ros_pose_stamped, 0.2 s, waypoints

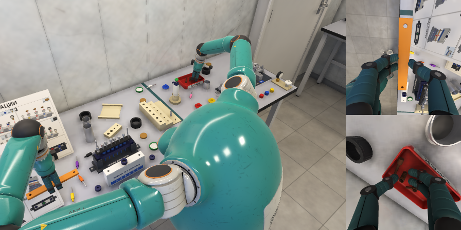R 441 -710 34, 22 -23 -95, -30 91 -29, 20, tips 0 -19 146, 12 18 147, -12 18 147. L 402 323 194, 0 0 -100, 94 -34 0, 16, tips 0 17 145, 12 -16 146, -12 -16 146. Base. Camera -146 509 924, 38 -63 -67, -84 -55 4
right_pose: {position: {x: 0.4413, y: -0.7096, z: 0.0337}, orientation: {x: -0.169, y: 0.973, z: -0.132, w: 0.090}}
right_gripper: {position: 0.0201}
right_thumb: {thumb_x: 0.0000, thumb_y: -0.0192, thumb_z: 0.1457}
right_index: {index_x: 0.0115, index_y: 0.0183, index_z: 0.1470}
right_middle: {middle_x: -0.0115, middle_y: 0.0178, middle_z: 0.1468}
left_pose: {position: {x: 0.4018, y: 0.3229, z: 0.1937}, orientation: {x: -0.818, y: -0.575, z: 0.000, w: 0.003}}
left_gripper: {position: 0.0165}
left_thumb: {thumb_x: 0.0000, thumb_y: 0.0175, thumb_z: 0.1451}
left_index: {index_x: 0.0115, index_y: -0.0163, index_z: 0.1462}
left_middle: {middle_x: -0.0115, middle_y: -0.0159, middle_z: 0.1462}
base: {forward: 0.0000, left: 0.0000, turn_left: 0.000}

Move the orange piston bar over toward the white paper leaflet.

right_pose: {position: {x: 0.4410, y: -0.7076, z: 0.0497}, orientation: {x: -0.169, y: 0.973, z: -0.132, w: 0.091}}
right_gripper: {position: 0.0226}
right_thumb: {thumb_x: 0.0000, thumb_y: -0.0202, thumb_z: 0.1457}
right_index: {index_x: 0.0115, index_y: 0.0184, index_z: 0.1470}
right_middle: {middle_x: -0.0115, middle_y: 0.0198, middle_z: 0.1468}
left_pose: {position: {x: 0.4019, y: 0.3232, z: 0.1938}, orientation: {x: -0.818, y: -0.575, z: 0.000, w: 0.003}}
left_gripper: {position: 0.0015}
left_thumb: {thumb_x: 0.0000, thumb_y: 0.0016, thumb_z: 0.1382}
left_index: {index_x: 0.0115, index_y: -0.0050, index_z: 0.1421}
left_middle: {middle_x: -0.0115, middle_y: -0.0028, middle_z: 0.1410}
base: {forward: 0.0000, left: 0.0001, turn_left: 0.000}
